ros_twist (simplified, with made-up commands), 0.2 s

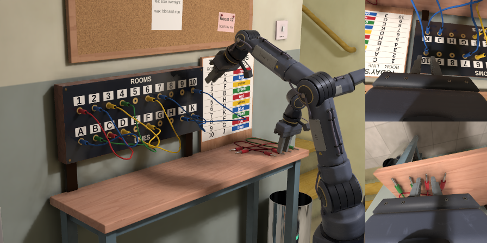R 457 -53 25, 26 -3 -97, 11 99 0, 25. L 577 244 329, 74 0 -68, 1 100 0, 22. Base. Camera -692 1628 630, 70 -68 -24, -70 -72 0

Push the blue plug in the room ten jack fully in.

right_twist: {linear: {x: 0.000, y: 0.000, z: 0.000}, angular: {x: 0.00, y: 0.00, z: 0.00}}
right_gripper: {position: 0.025}
left_twist: {linear: {x: 0.134, y: 0.010, z: -0.040}, angular: {x: 0.00, y: -0.11, z: 0.03}}
left_gripper: {position: 0.022}
cmd_vel: {linear: {x: 0.000, y: 0.000}, angular: {z: 0.00}}
